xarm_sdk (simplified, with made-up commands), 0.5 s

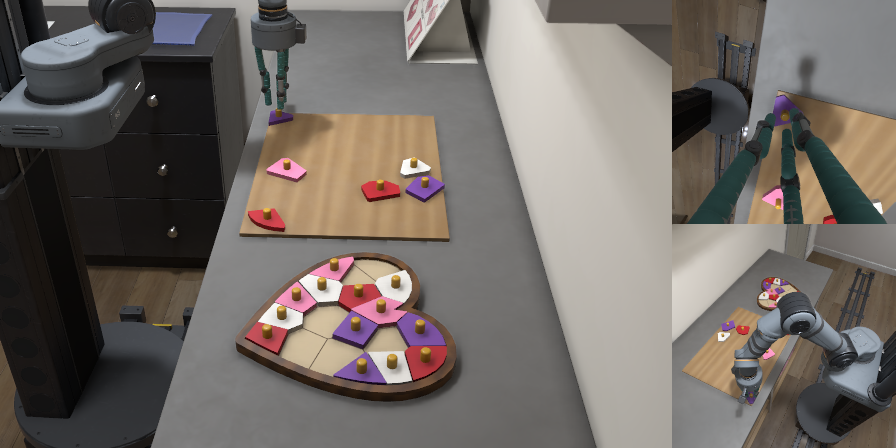R 406 332 860, 0 -1 -100, 53 85 -1, 27. Base. Camera 671 -1296 1622, -7 83 -56, 100 8 0
arm.set_servo_cartesian([406.0, 331.6, 860.1, -179.6, 0.2, 148.2])
arm.set_gripper_position(179)
base.move(0.0, 0.0, 0.0)

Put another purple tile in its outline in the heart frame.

arm.set_servo_cartesian([407.9, 332.6, 850.3, -180.3, -0.3, 148.2])
